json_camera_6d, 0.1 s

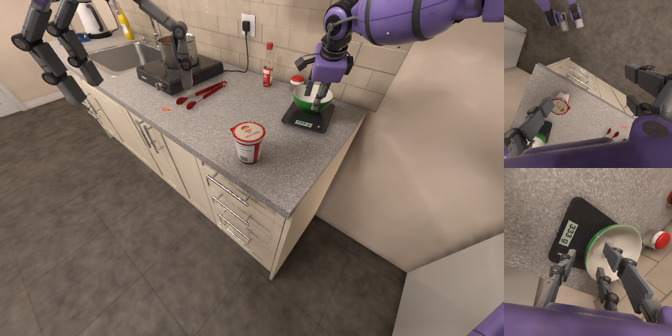R 219 -239 647, 5 38 92, 15 -92 37, 48. L -164 -115 277, 0 67 74, -99 8 -7, 128. Camera 428, 0 -67 -74
{"right": {"position": [0.219, -0.239, 0.647], "rotation": [-0.987, -0.120, 0.107, 0.152, -0.918, 0.366], "gripper": 0.048}, "left": {"position": [-0.164, -0.115, 0.277], "rotation": [0.101, 0.739, -0.666, -0.995, 0.076, -0.067], "gripper": 0.128}}

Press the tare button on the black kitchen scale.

{"right": {"position": [0.226, -0.235, 0.621], "rotation": [-0.995, -0.077, 0.065, 0.095, -0.930, 0.354], "gripper": 0.033}, "left": {"position": [-0.164, -0.115, 0.276], "rotation": [0.101, 0.740, -0.665, -0.995, 0.076, -0.067], "gripper": 0.128}}
